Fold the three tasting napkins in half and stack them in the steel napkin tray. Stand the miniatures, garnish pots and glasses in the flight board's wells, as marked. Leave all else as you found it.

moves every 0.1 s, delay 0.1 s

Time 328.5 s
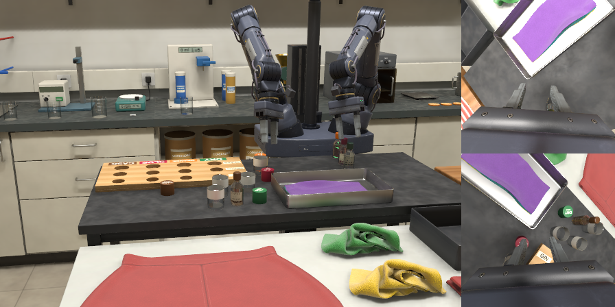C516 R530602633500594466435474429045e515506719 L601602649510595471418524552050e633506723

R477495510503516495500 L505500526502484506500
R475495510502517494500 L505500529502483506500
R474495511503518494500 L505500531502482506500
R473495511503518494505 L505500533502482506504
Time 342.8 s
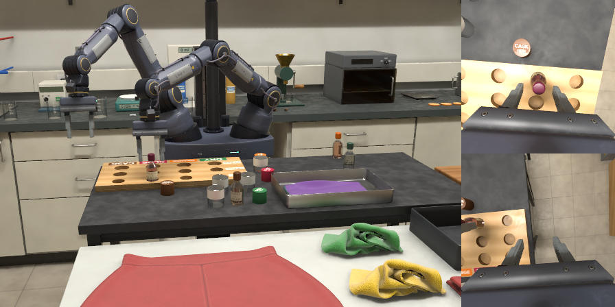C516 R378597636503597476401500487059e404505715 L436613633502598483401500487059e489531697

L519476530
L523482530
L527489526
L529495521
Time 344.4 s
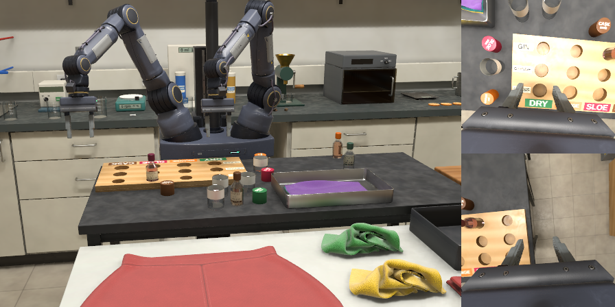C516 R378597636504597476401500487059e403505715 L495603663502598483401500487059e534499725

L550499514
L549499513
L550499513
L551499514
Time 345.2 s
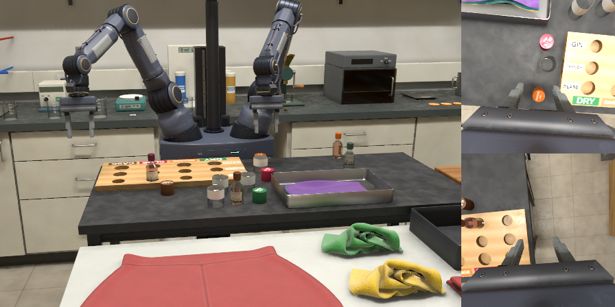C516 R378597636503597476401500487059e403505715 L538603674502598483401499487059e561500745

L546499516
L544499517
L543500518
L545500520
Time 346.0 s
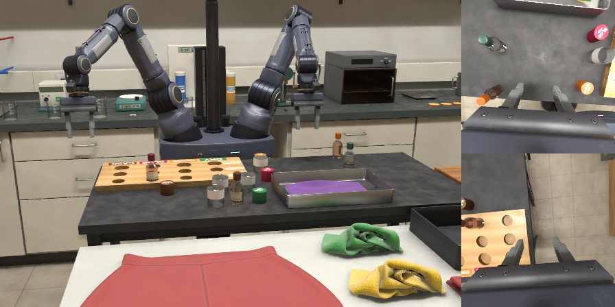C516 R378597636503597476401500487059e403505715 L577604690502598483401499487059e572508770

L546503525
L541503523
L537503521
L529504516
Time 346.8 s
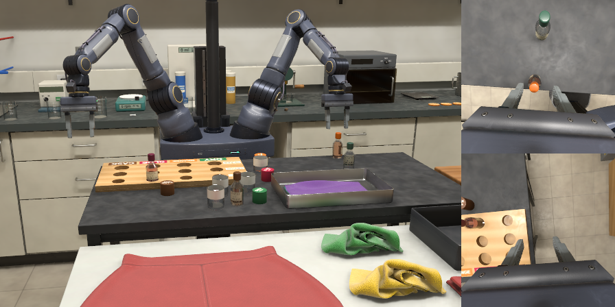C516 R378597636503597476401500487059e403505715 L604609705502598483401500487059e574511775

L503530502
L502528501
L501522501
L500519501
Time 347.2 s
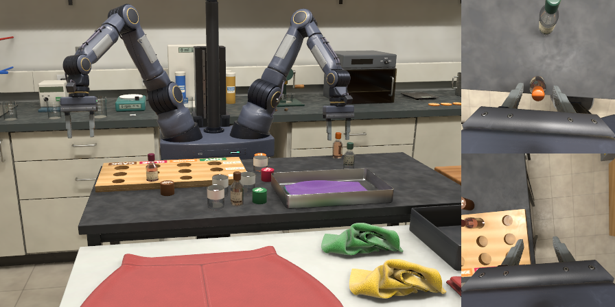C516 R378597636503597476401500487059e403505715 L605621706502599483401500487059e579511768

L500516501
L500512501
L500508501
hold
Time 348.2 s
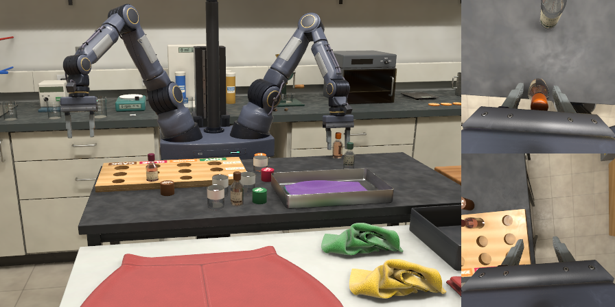C516 R379597636503597476401500487059e403505715 L605628705502598483401500487059e584514767

hold
hold
L500499501500500500496
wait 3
L500500501500500500496
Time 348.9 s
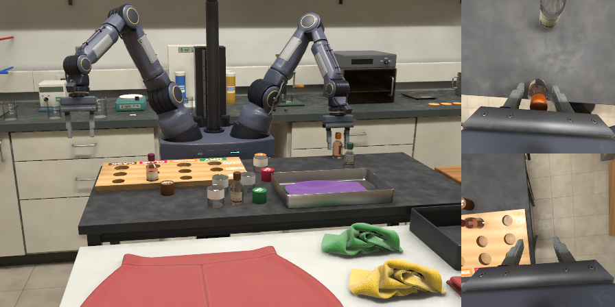C516 R379597636503597476401500487059e403505715 L605628705502599483401500487055e584514767

hold
L500500501500500500496
hold
L500499500500500500496
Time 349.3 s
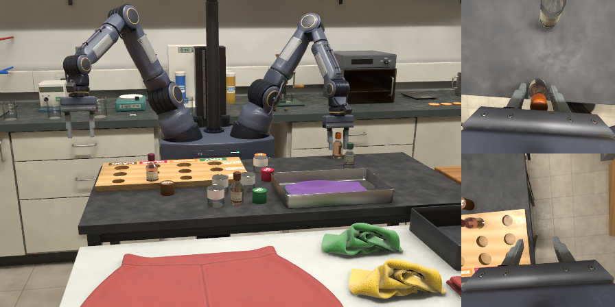C516 R379597636503597476401500487059e403505715 L605628706502599483401500487048e584514767

hold
L500499501499500500496
L500500501
L499500501500500500496
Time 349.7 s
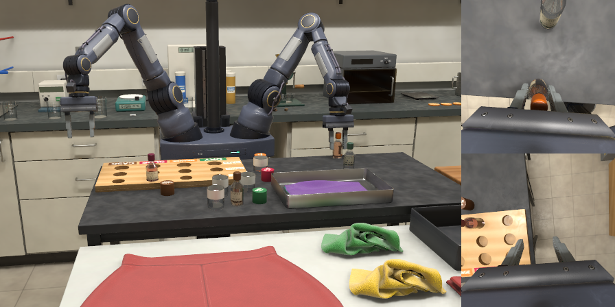C516 R378597636503597476401500487059e403505715 L605628706502598482401500487040e584514767

hold
L500500501500500500496
hold
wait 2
L499493500
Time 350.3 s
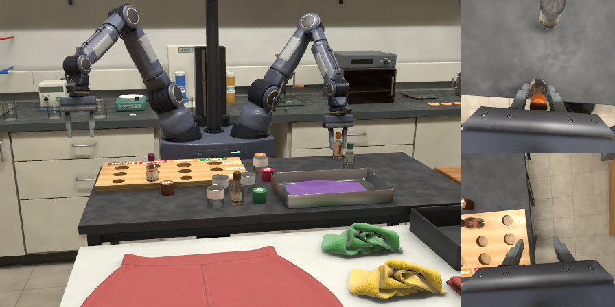C516 R378597636503597476401500487059e403505715 L605628705502598482401500487038e584514767

L498486500
L497481499
L496478498
L492479496
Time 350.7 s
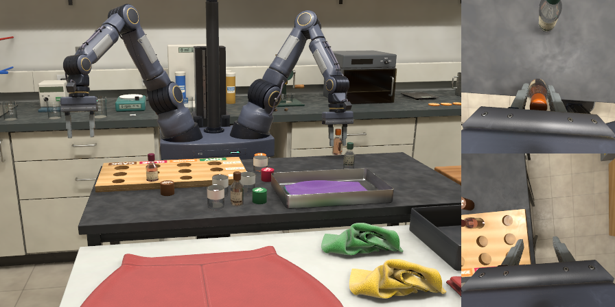C516 R379597636503597476401500487059e403505715 L604623705502598483401500487038e580511767

L486481494
L477482489
L469481485
L463482481
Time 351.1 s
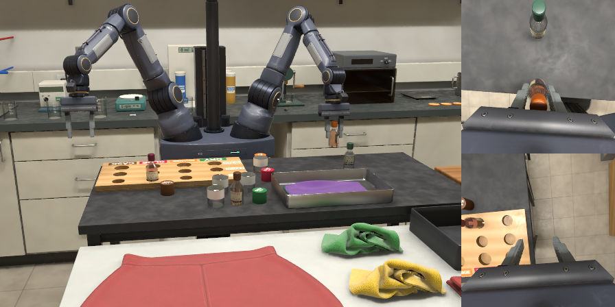C516 R378597636503597476401500487059e403505715 L597614701503598483401500487038e571507767

L459484479
L458488478
L459492479
L461495480
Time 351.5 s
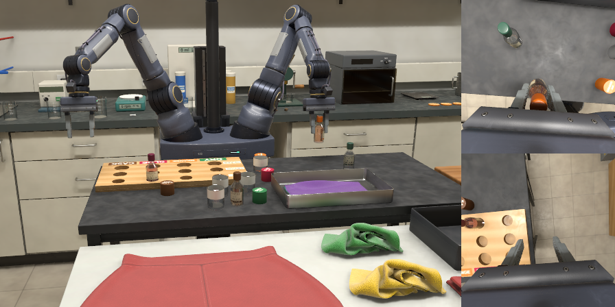C516 R378597636503597476401500487059e403505715 L580608692503598483401500487038e570506765

L462496480
L461496480
L461497480
L460497479
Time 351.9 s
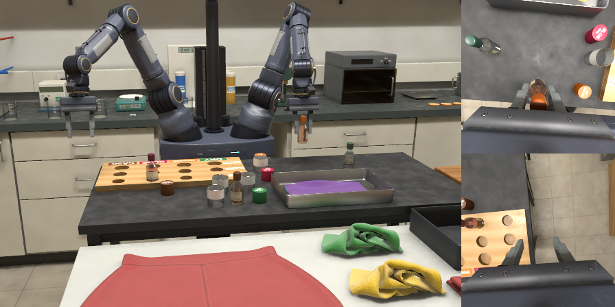C516 R378597636503597476401500487059e403505715 L563607683503599483401501487038e567502755

L459497479
L459497479
L460498479
L460498480e473494471
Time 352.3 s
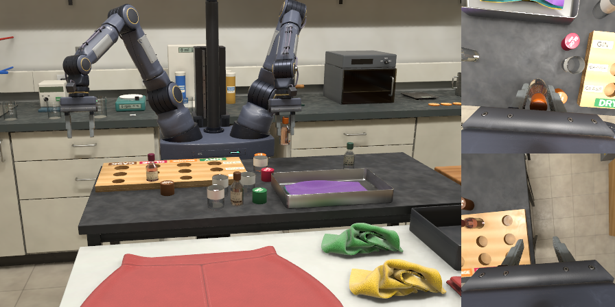C516 R378597636503597476401500487059e403505715 L546606674503599483401500487038e559500741

L459498480e470496472
L459498479
L460499479
L460499480
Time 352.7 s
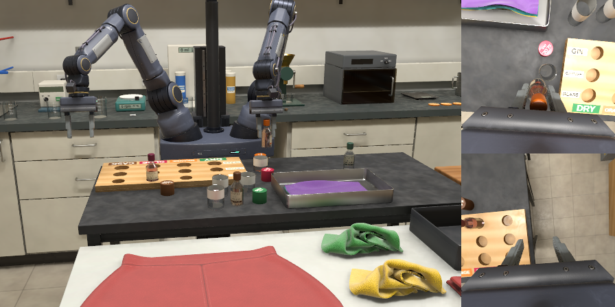C516 R378597636503597476401500487059e403505715 L528606665503599483401500487038e546498730

L459499480
L457500479
L455502478
L452503477
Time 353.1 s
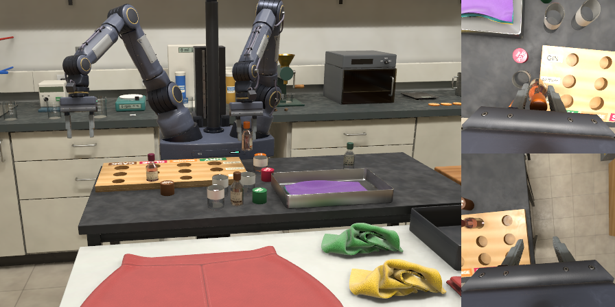C516 R378597636503597476401500487059e403505715 L510606655503599483401500487038e533501719

L452504477
L452505478
L453505478
L457506479
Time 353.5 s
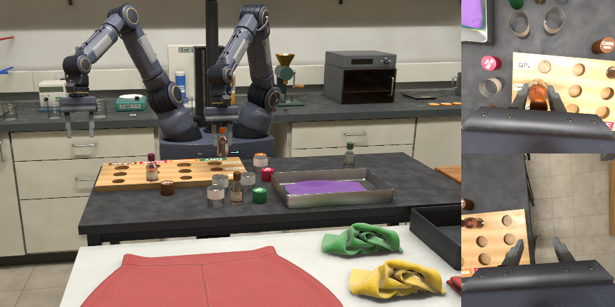C516 R378597636503597476401500487059e403505715 L489609645503599483401500487038e518507709

L461506482
L467506484
L472507487
L480507490
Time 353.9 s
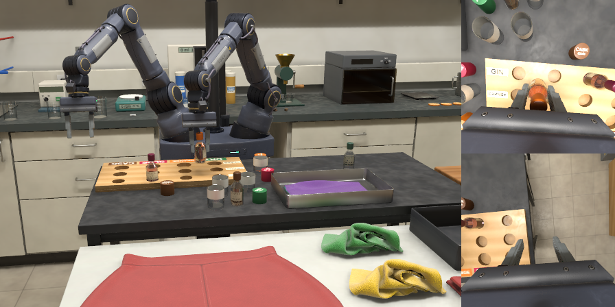C516 R378597636503597476401500487059e404505715 L474611638503599483401500487038e509513704

L487507493
L490509495
L492511496
L493512497
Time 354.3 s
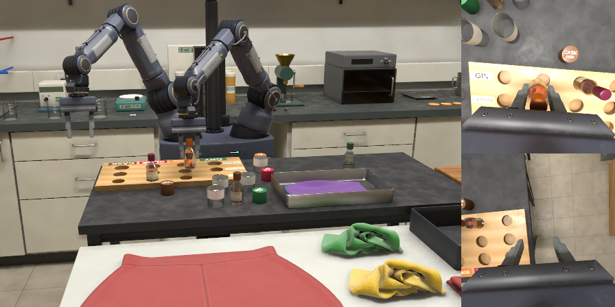C516 R378597636503597476401500487059e404505715 L466615634502598483401500487038e504518700

L495511498
L496509498
L498505499
hold
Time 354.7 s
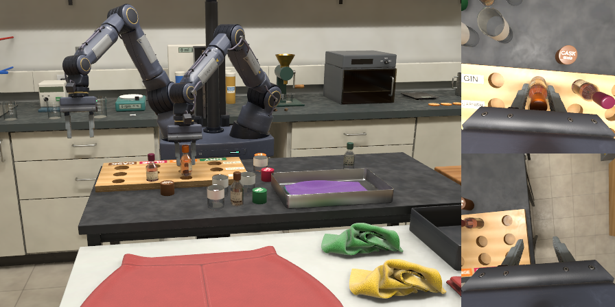C516 R378597636503597476401500487059e404505715 L463621632502598483401500487038e500522697

hold
L501499501
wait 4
L502499500
hold
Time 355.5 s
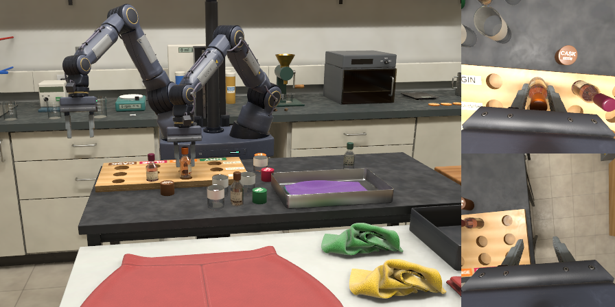C516 R378597636503597476401500487059e404505715 L463621632502598483401500487038e500522697

L501501500
L500502501
L501504501
L501505502
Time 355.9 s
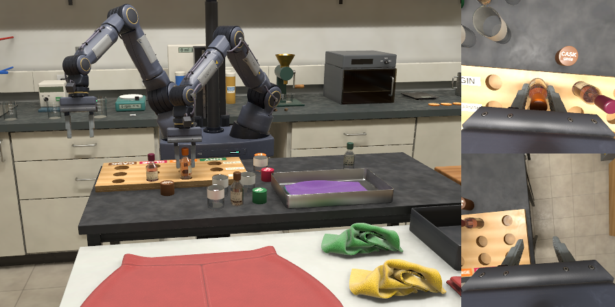C516 R378597636503597476401500487059e404505715 L464622631502598483401500487038e500523696

L501505502
L501505501
L501504501
L501503501
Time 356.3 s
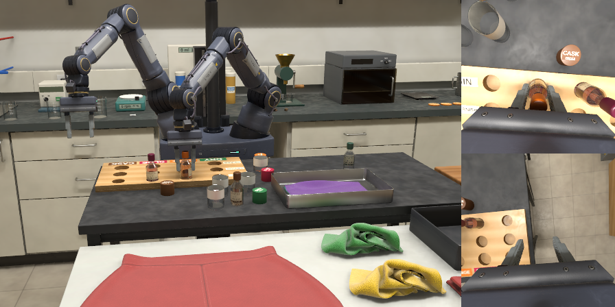C516 R378597636503597476401500487059e404505715 L464625631502598483401500487038e499524696

hold
L501500501
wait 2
L501499501500500500522
hold
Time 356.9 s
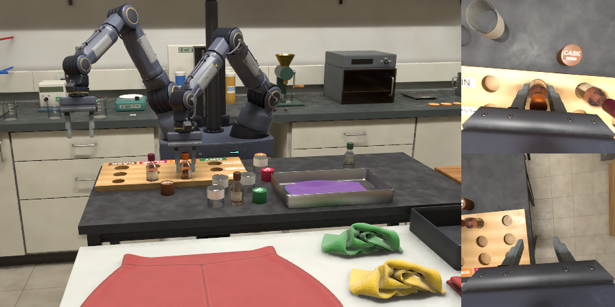C516 R378597636503597476401500487059e404505715 L464626631502598483401500487038e499524695

hold
hold
hold
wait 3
L500493503
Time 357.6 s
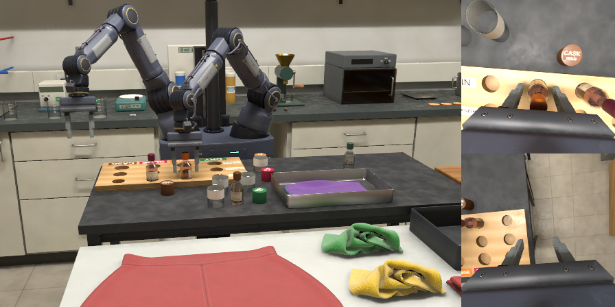C516 R378597636503597476401500487059e404505715 L464626631502598483401500487060e499524695

L500485505
L499478507
L500476509
L503474512
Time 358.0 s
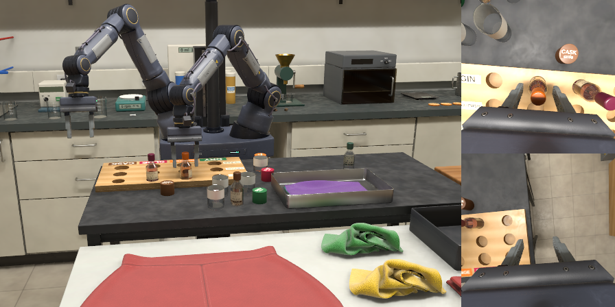C516 R378597636503597476401500487059e404505715 L463619633502598483401500487060e501520699

L507473516
L515472522
L525474525
L531482522
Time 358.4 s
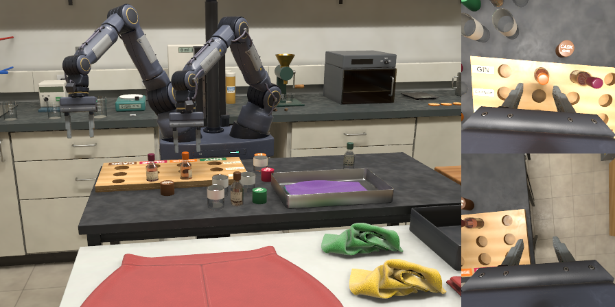C516 R378597636503597476401500487059e403505715 L467608641502598482401500487060e508510708

L534490517
L536496512
L538498511
L541498510
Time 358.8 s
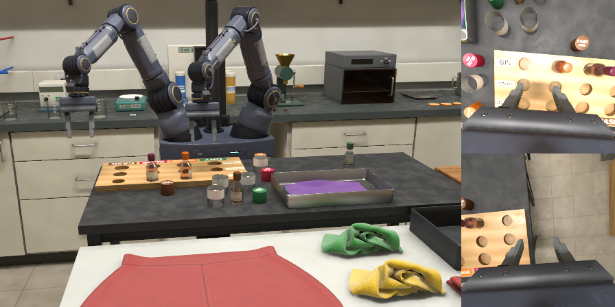C516 R378597636503597476401500487059e403505715 L482604647502598482401500487060e519504714

L544498511
L545498510
L546499510
L548499510
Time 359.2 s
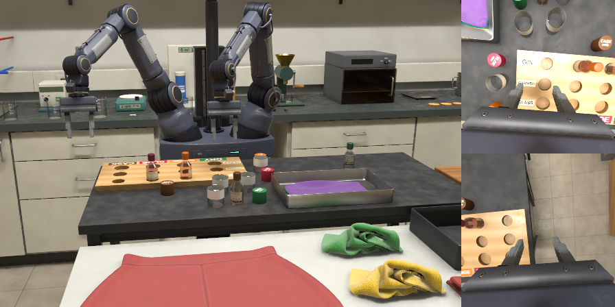C516 R378597636503597476401500487059e403505715 L500604651502598482401500487060e532501719

L550499510
L550498510
L550499510
L550499509
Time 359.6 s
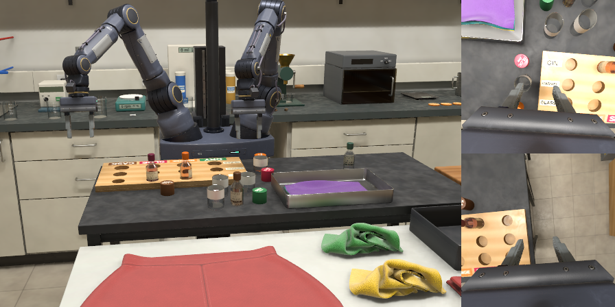C516 R378597636504597476401500487059e403505715 L519603655502598482401500487060e542499724

L551499509
L549499509
L548500509
L548500508
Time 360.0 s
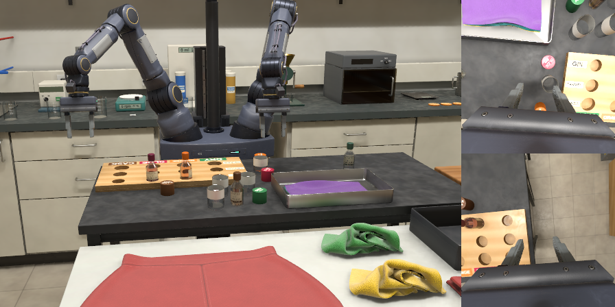C516 R378597636503597476401500487059e403505715 L543603659502598483401500487060e555499732

L547499508
L550500509
L552500509
L554501509
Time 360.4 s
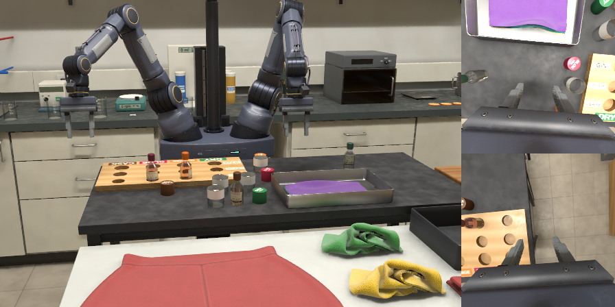C516 R378597636503597476401500487059e403505715 L564603662502598483401500487060e560500736

L554502509
L554502509
L552502508
L546503508
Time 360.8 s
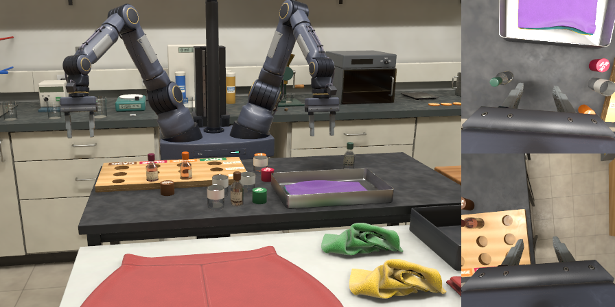C516 R378597636503597476401500487059e403505715 L584604665502598483401500487060e563501736

L541504507
L533504506e503504486
L526506504
L516511503
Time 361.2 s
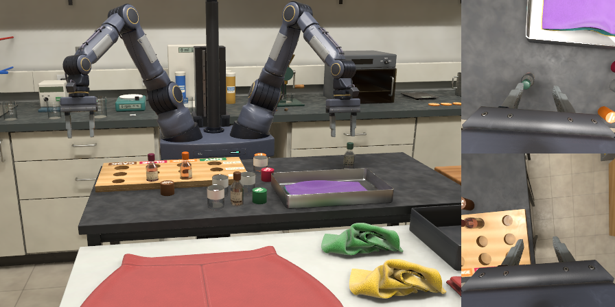C516 R379597636503597476401500487059e403505715 L603606668502598483401500487060e565503729

L510518502
L506526502
L504530501
L502528501
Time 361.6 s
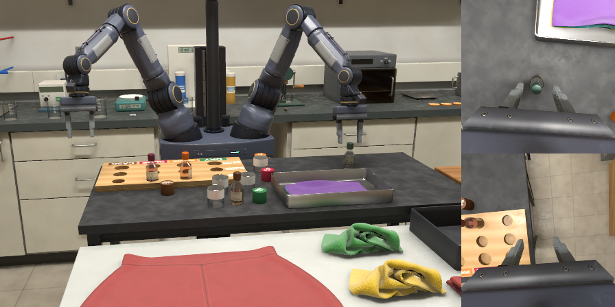C516 R378597636503597476401500487059e403505715 L607615668502598483401500487060e568506722

L500523501
L500519502
L500516501
L500512501
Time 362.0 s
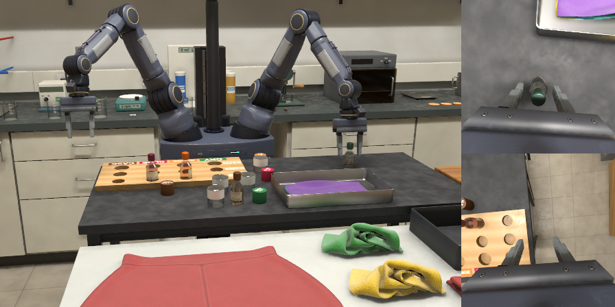C516 R378597636503597476401500487059e403505715 L607625668502598483401500487060e571510717

L500507501
L500503501
hold
hold
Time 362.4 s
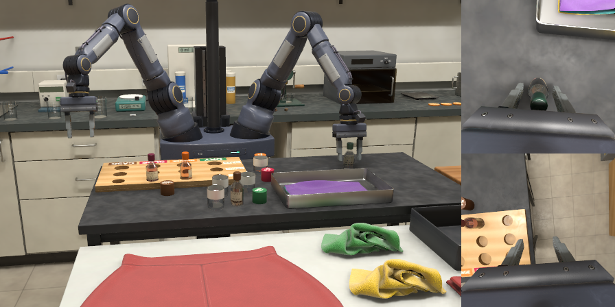C516 R378597636503597476401500487059e403505715 L608628668502598483401500487060e572510715

hold
L500499501500500500496
L499499501
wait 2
L500500500500500500496
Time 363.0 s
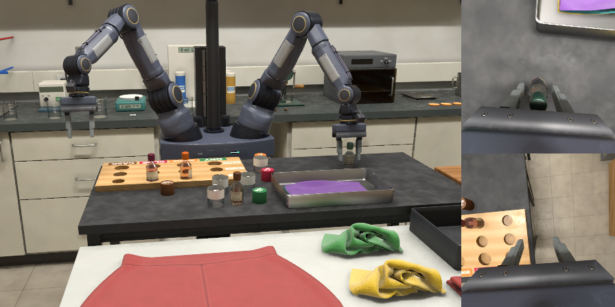C516 R378597636503597476401500487059e403505715 L607628668502598483401500487056e572510716

hold
L500500501500500500496
L500499501
L500499501500500500496
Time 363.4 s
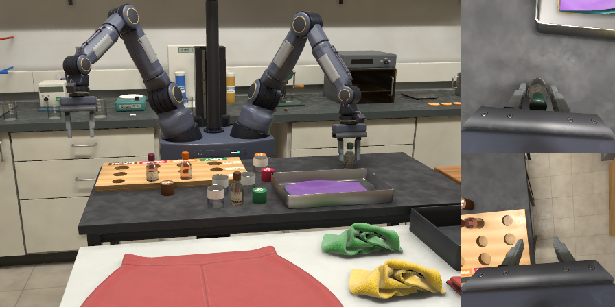C516 R378597636503597476401500487059e403505715 L607628668502599483401500487048e572510715

hold
L500499501500500500496
hold
L500500501499500500496
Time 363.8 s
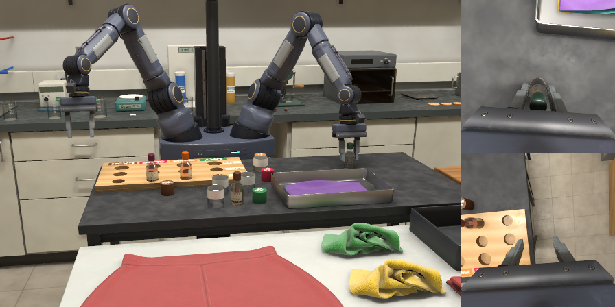C516 R378597636503597476401500487059e403505715 L607628668502599483401500487040e572510715

hold
L500500501500500500500
hold
L500500501500500500496
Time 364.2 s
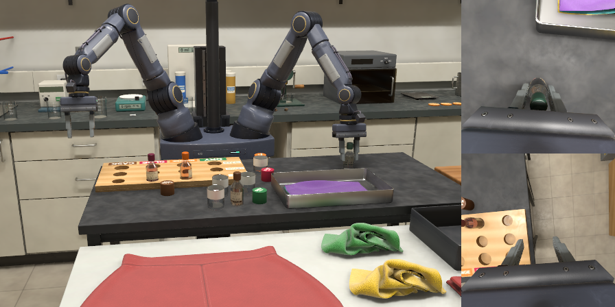C516 R378597636503597476401500487059e403505715 L607628668502598483401500487038e572510715

hold
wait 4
L499492501
L497485501
L496479500
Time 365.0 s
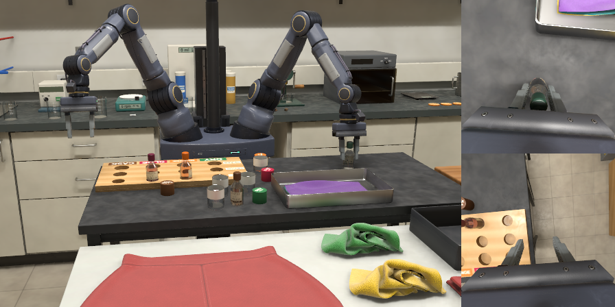C516 R379597636503597476401500487059e403505715 L607625668502598483401500487038e570509717

L494477499
L488478497
L480480495
L470481492
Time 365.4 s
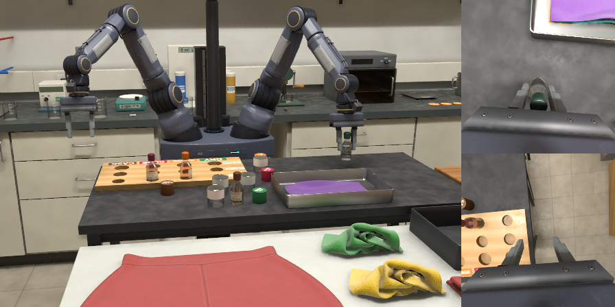C516 R379597636503597476401500487059e403505715 L601616667502598483401500487038e566505723

L461482490
L455483487
L451485486
L452490487
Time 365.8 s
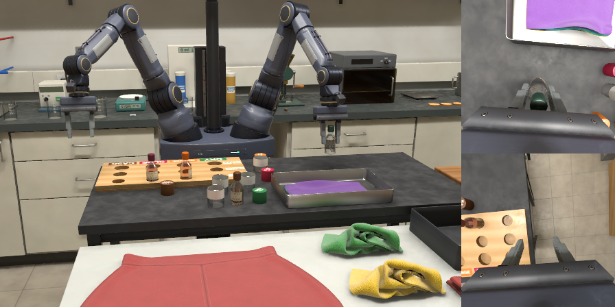C516 R378597636503597476401500487059e403505715 L586610662503598483401500487038e562502727

L455493488
L454495489e483497495
L453496489
L453497489
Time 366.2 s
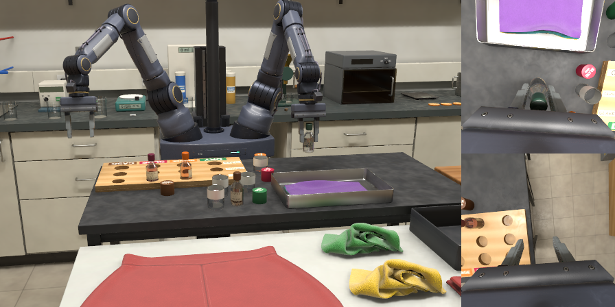C516 R378597636503597476401500487059e403505715 L563607656503598483401500487038e553500726

L453497489
L452497489
L452497489
L453498489
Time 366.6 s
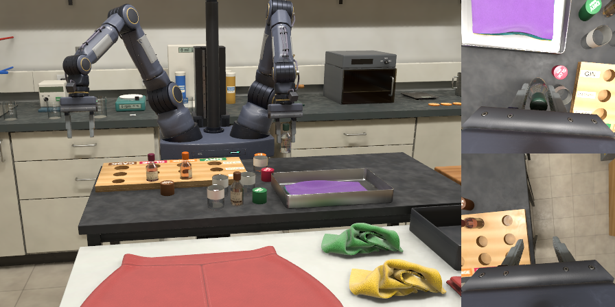C516 R378597636503597476401500487059e403505715 L543606651503598483401500487038e545500722

L453499489
L454500488
L454501488
L453504487
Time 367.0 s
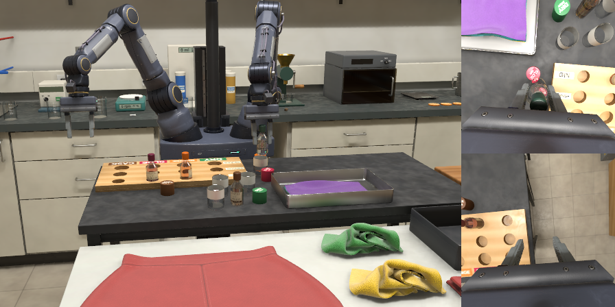C516 R378597636503597476401500487059e403505715 L523607645503599483401500487038e534502716

L451506486
L453509487
L456511488
L465511491
